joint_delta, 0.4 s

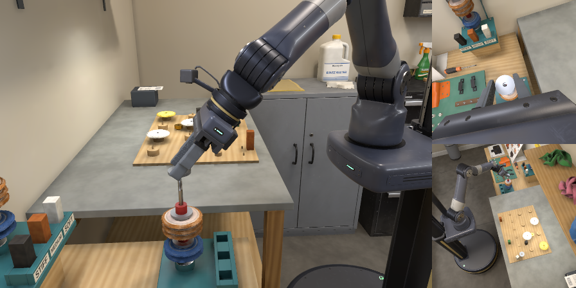R joints -35 46 69 -41 38 -114, 640 298 1048, 64 -5 -77, -7 -100 0, 41. Torso joints 566. Base. Camera 653 862 1302, -14 -92 -36, -99 15 -2

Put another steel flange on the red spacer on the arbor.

R497517503480485526491 B500500500
